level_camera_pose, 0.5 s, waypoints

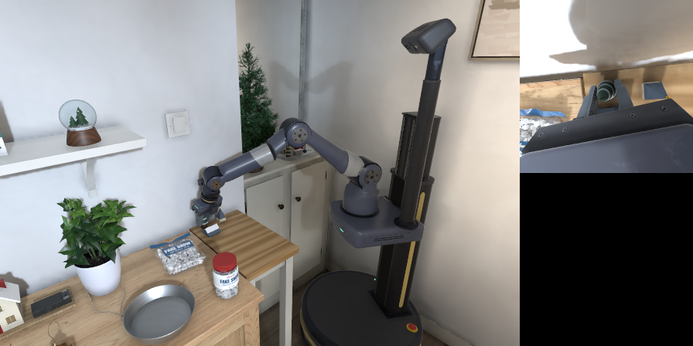R -240 618 1044, -29 93 23, 64 1 77, 31. Base. Camera 648, -1 37 93, 100 2 0
R440654511471593523564501577031 B500500500

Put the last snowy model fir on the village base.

R440641511471593523564501577000
